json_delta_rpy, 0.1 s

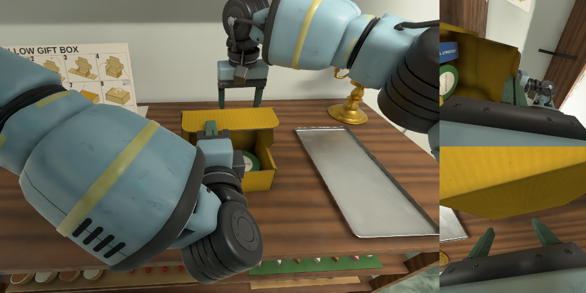R 661 -129 164, 6 -1 -100, 5 100 -1, 80. L 518 -38 210, 100 -5 3, -3 0 100, 2. Base. Head -8 41. Camera 220 -12 428, 74 -11 -66, -14 -99 0

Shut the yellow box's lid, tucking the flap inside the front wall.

{"right": {"position": {"x": -7.4, "y": 8.6, "z": -8.2}}, "left": {"position": {"x": 0.4, "y": 0.2, "z": 4.3}, "rotation": {"roll": -0.2, "pitch": 4.7, "yaw": 0.0}, "grip": 0.00}}
